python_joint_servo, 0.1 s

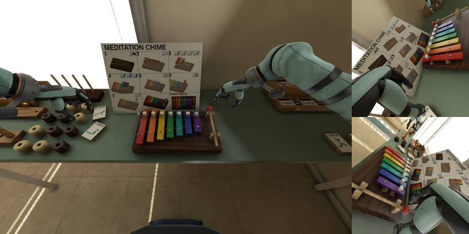R joints 76 69 -42 99 127 -83 0, 559 -184 913, -2 1 -100, 36 93 0, 33, tips 13 8 104, 13 70 105, 6 37 62. L joints 55 106 -29 122 121 -62 22, 484 299 951, 0 0 -100, -82 57 0, 24, tips 12 -14 104, 12 -65 105, 6 -37 62. Torso joints 134. Base. Head 0 34. Camera 226 0 1235, 64 0 -77, 0 -100 0
right.servo_j([1.323, 1.198, -0.738, 1.724, 2.215, -1.450, -0.003])
right.gripper.move(0.033)
right.move_thumb(0.013, 0.008, 0.104)
right.move_index(0.013, 0.070, 0.105)
right.move_middle(0.006, 0.037, 0.062)
left.servo_j([0.965, 1.841, -0.504, 2.123, 2.120, -1.075, 0.376])
left.gripper.move(0.024)
left.move_thumb(0.012, -0.014, 0.104)
left.move_index(0.012, -0.065, 0.105)
left.move_middle(0.006, -0.037, 0.062)
torso.move(0.134)
base.move(0.000, 0.000, 0.000)
head.move(0.001, 0.590)

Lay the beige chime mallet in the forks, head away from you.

right.servo_j([1.327, 1.281, -0.731, 1.760, 2.167, -1.411, 0.120])
left.gripper.move(0.025)
head.move(0.002, 0.589)
